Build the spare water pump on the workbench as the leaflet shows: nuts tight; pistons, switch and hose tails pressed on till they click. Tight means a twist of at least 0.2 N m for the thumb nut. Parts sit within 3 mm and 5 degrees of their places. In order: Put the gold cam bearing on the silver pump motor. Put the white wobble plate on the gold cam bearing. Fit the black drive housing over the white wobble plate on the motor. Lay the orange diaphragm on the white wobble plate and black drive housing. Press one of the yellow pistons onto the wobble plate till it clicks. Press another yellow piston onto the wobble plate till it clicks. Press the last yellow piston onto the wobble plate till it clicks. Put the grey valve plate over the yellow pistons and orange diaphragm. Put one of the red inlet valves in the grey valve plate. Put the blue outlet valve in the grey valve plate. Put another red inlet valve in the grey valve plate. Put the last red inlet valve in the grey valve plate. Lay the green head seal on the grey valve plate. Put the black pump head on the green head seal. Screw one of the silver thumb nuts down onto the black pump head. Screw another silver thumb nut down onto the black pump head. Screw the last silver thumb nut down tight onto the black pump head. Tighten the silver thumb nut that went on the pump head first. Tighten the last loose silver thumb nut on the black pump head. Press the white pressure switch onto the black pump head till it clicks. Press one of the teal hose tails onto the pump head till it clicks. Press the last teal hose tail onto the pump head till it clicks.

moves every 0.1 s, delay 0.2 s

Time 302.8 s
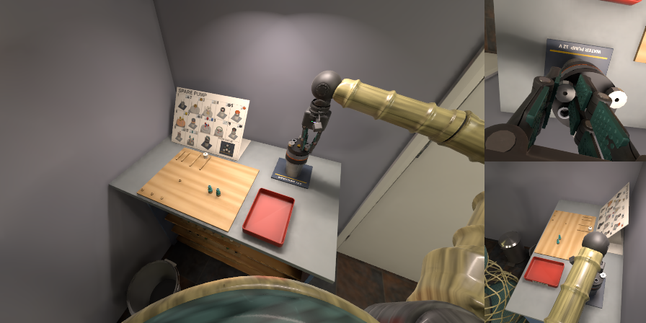C544 R566616392500600500420500560022e660573318 E487543

R500500500500550499500
R500500500500551499500e499499501
R500500500500551499500
R500500500500551499500e500502501
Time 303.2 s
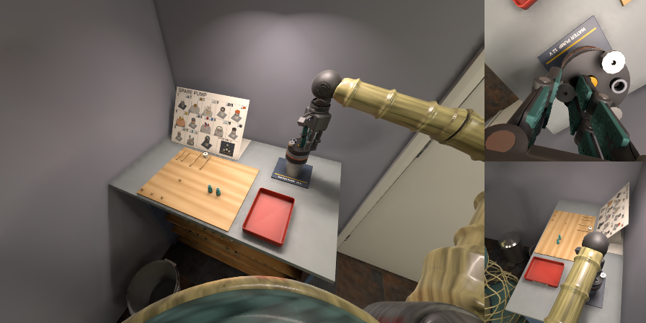C544 R566616392500600500484500599022e660572318 E487543

R500500499500551500500
R500500499500551500500
R500500499500546499500
R500500499500537499500e499500501
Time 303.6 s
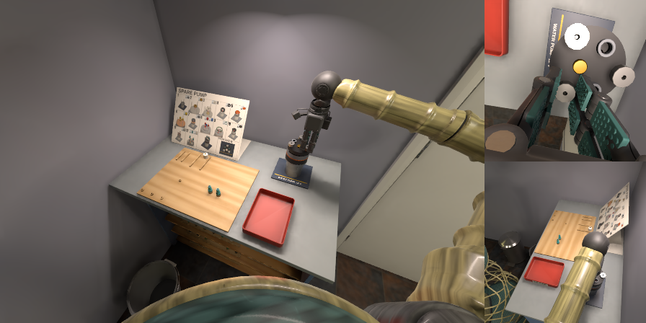C544 R566617392500600500557500582022e660573318 E487543

R500500499500529500500
R500500499500525500500
R500500499500524500500
R500500499500523499500
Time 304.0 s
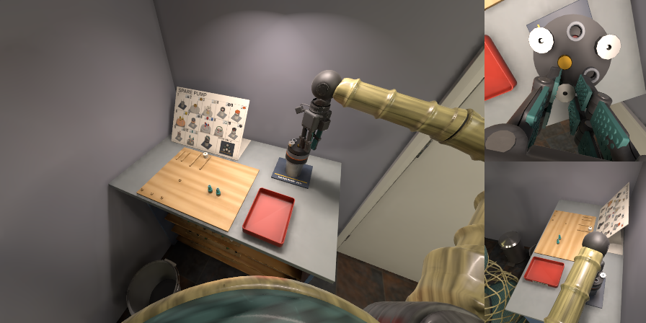C544 R566616392500600500591500542022e660572318 E487543

R500500499500524499500e500503501
R500500499500524500500
R500500499500524500500
R500500499499524500500
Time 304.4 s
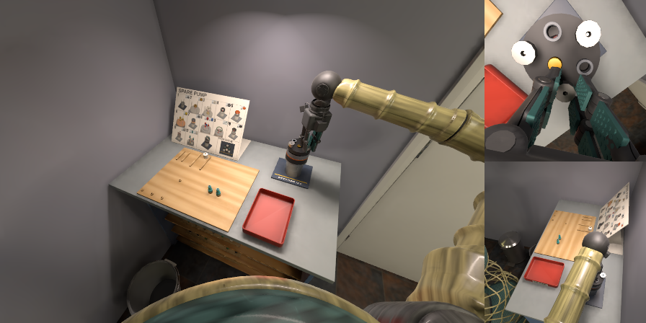C544 R566617392500600500600500507022e660573318 E487543

R500500499499524500500
R500500499500523499500
R500500499500524499500
R500500499500524500500e500503500
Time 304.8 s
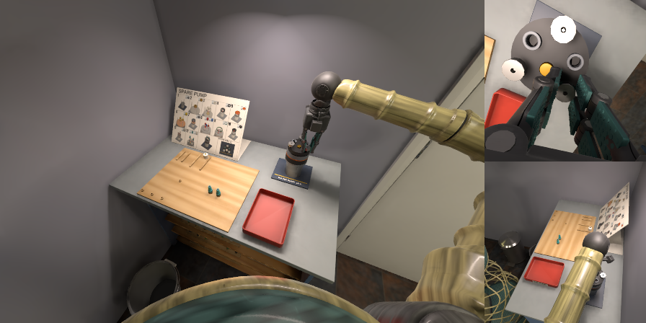C544 R566617392500600500596500472022e660572318 E487543

R500500499500522500500
R500500499500516500500
R500500499500510500500
R500500499500508500500
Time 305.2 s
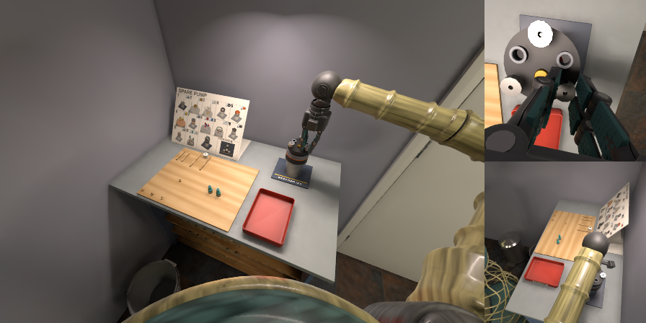C544 R566617392500600500582500443022e660572318 E487543

R500500499500509499500
R500500499500509499500
R500500499499508500500
R500499499500500500500
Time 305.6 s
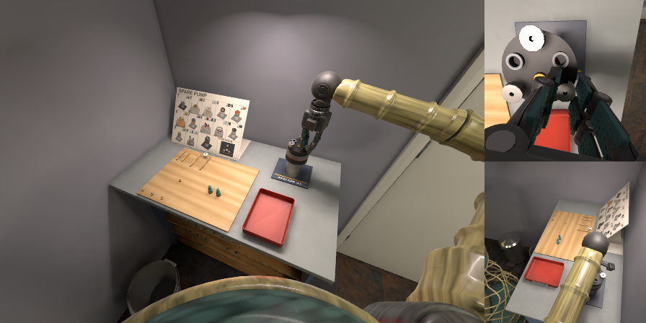C544 R566617392500600500574500433022e660572318 E487543

hold
hold
hold
hold
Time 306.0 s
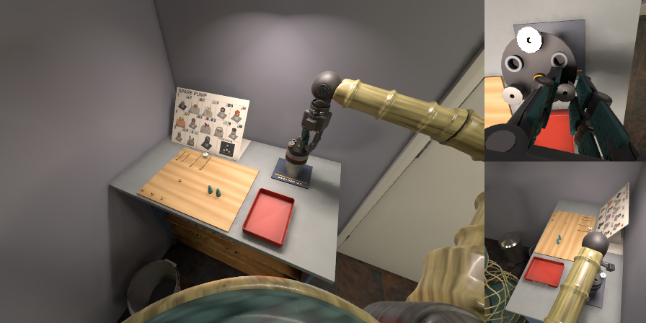C544 R566617392500600500572500431021e660572318 E487543

R500499499500500500500
R500499499500508500500
R500499499500515500500
R500499500500512500500
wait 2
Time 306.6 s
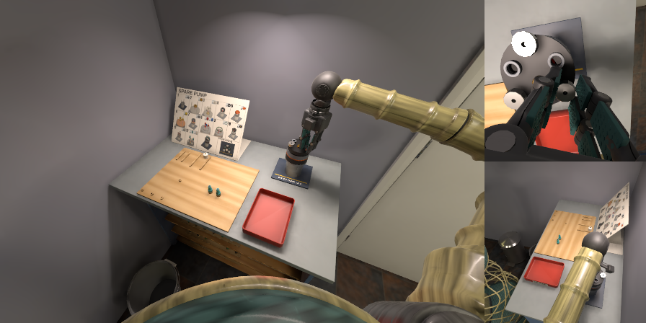C544 R566617392500600500563500422022e660571318 E487543

R500499499500501499510
hold
R500499500500500500500
R499500500
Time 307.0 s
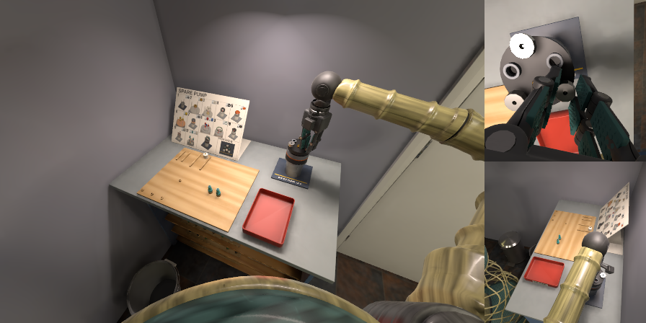C544 R566617392501600500561500421027e660571318 E487543

R499499500
R499494499
R496488500500499500500
R484485504501496499500
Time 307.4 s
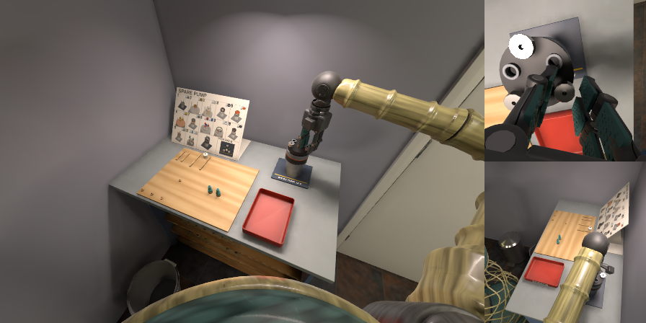C544 R566616392500600500561500421032e660571318 E487543

R470485508501491498503e481495525
R456491513501485498503
R446497515502480498500
R443500516504474497500e462491539
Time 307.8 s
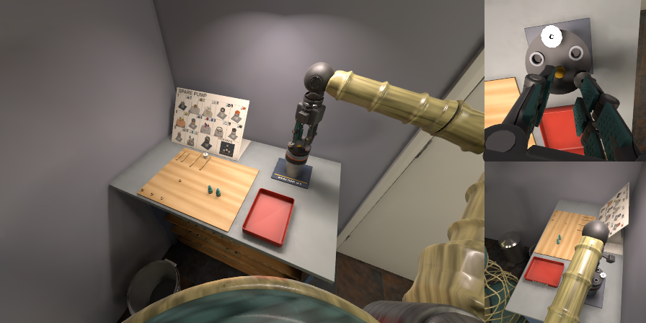C544 R557611394502600502569500427035e656569324 E487543

R443502516505470497500e461495537
R445508515505470498500e463501533
R448513516505470499500
R450518515505470500500
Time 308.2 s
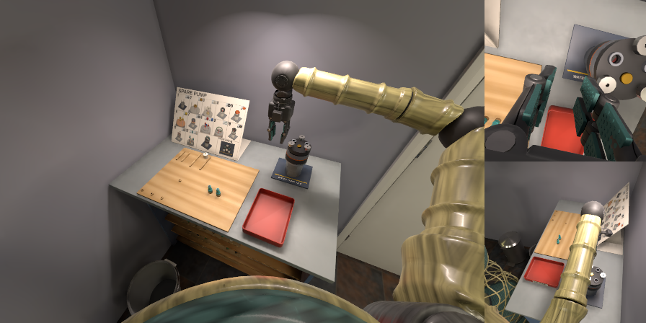C544 R533611402504600508591499459035e640566340 E487543

R450519514506470500500e468507523
R450520514506469500500e470511521
R450521514506468501500e470509519
R451521515506468502500e471509517
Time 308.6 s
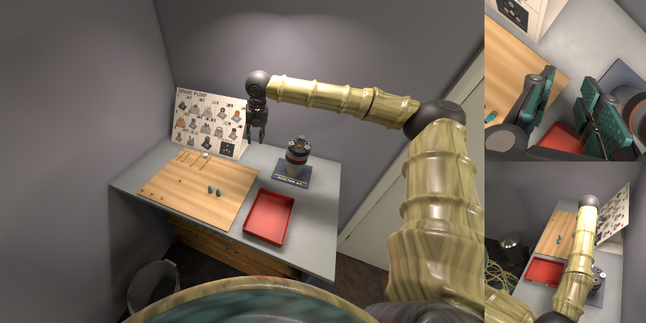C544 R511619408500599516600499503035e625567352 E487543

R451521514506468503500e471512516
R450520515505469503500e472516515
R450521514505470504500e469518515
R450521514504472504500e470515513
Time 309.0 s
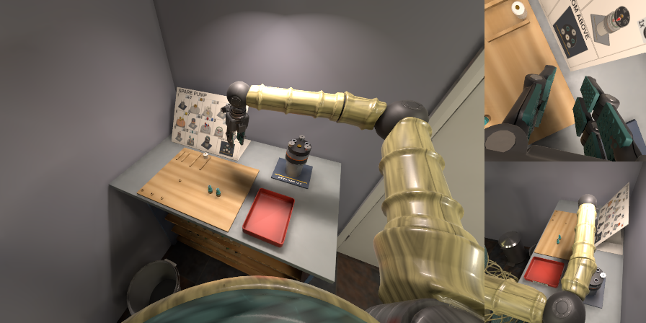C544 R490628414489597520587500549035e611571360 E487543

R451521514504474504500e467516513
R453519514503477504500e467517512
R457518512503481504500e468516510
R465515510502486503500e474514507
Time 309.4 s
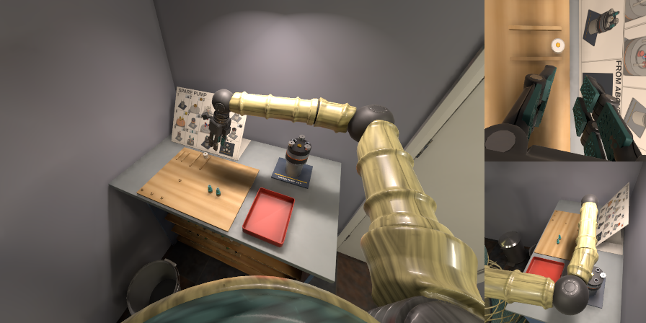C544 R468636420477596518561500579035e596578367 E487543

R473512508502490502500
R482508506501494502500
R490504504501497501500
R496502502
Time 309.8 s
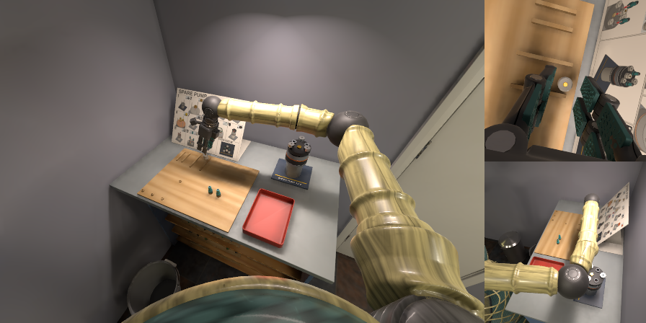C544 R454643424471594514544500590035e584584370 E487543

hold
hold
hold
hold
hold
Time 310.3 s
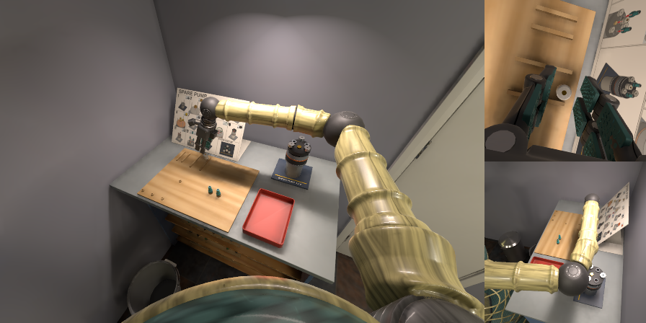C544 R452644425470594514543500590035e581585371 E487543

R501500500
hold
hold
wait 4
R498505501500498500500e499509500
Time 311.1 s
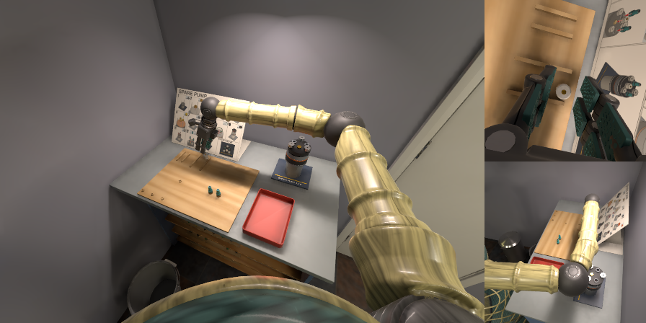C544 R453644425470594515543500590035e581585371 E487543

R496512503500495500500
R495520504500494500500
R495522504500495501500
R497520500
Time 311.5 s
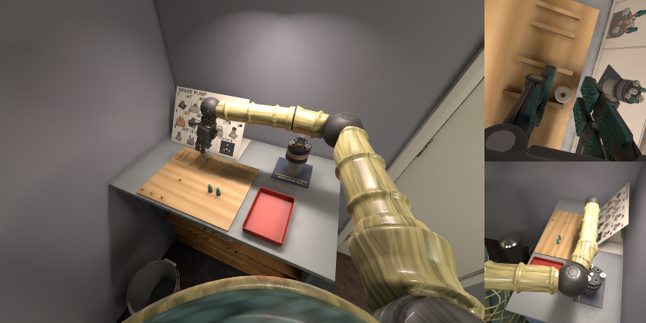C544 R452646426469594513539500592035e580586371 E487543

R500513500
hold
hold
hold
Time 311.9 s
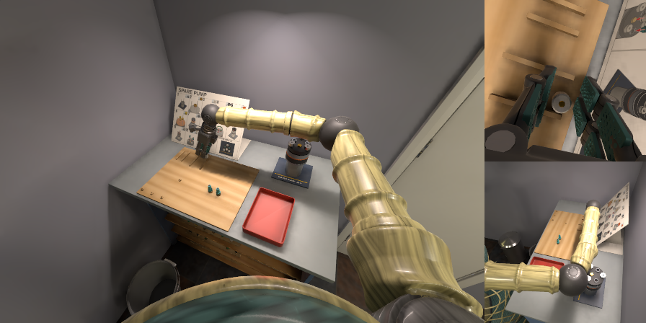C544 R451653427468594512536500593035e579589371 E487543

R499500499500500500479
Re499505500
hold
R500500500
hold
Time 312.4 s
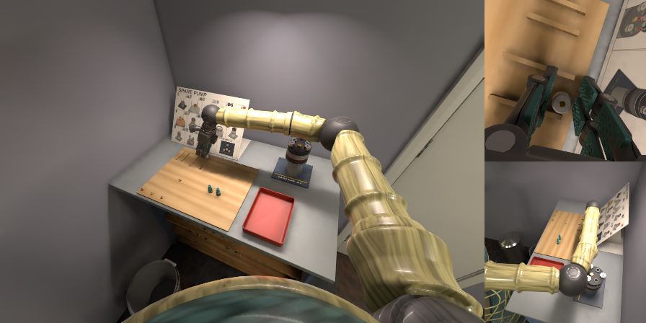C544 R451653427468594512536500593023e579590371 E487543

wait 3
R500494500
R500487500
R500474499
R504464498e505482500
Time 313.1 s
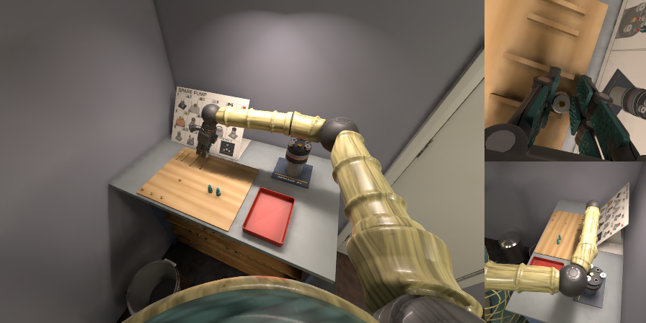C544 R451652427468594512536500593023e579590371 E487543

R518461495500499499500e520482496
R534463491500498499500e534484493
R547468488499497500500e544489488
R552473486499497500500
